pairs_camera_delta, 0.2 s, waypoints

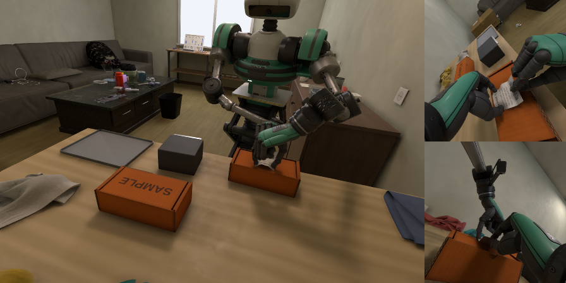R 178 27 671, -32 76 -57, -21 -64 -74, 0, tips 15 40 124, 17 51 126, 7 45 62, -10 43 56, -22 42 51. L 154 61 625, -9 88 46, 97 17 -14, 21, tips 15 -21 124, 15 -71 126, 7 -44 69, -9 -40 62, -22 -40 56. Base. Camera 412, 8 -88 -46

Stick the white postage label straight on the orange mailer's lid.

R: position x=+0 y=+1 z=-2 rotation rx=+0.0 ry=-0.1 rz=+0.0 thumb thumb_x=+1 thumb_y=-3 thumb_z=+0 index index_x=+0 index_y=+1 index_z=+0 middle middle_x=+0 middle_y=+0 middle_z=+0 ring ring_x=+0 ring_y=+0 ring_z=+0 little little_x=+0 little_y=+0 little_z=+0 | L: position x=+2 y=+7 z=+4 rotation rx=+0.3 ry=+0.4 rz=-0.7 grip=-15 thumb thumb_x=+1 thumb_y=-7 thumb_z=-1 index index_x=+1 index_y=+10 index_z=-2 middle middle_x=+0 middle_y=+0 middle_z=+0 ring ring_x=+0 ring_y=+0 ring_z=+0 little little_x=+0 little_y=+0 little_z=+0 | base forward=+0 left=+0 turn_left=+0.0
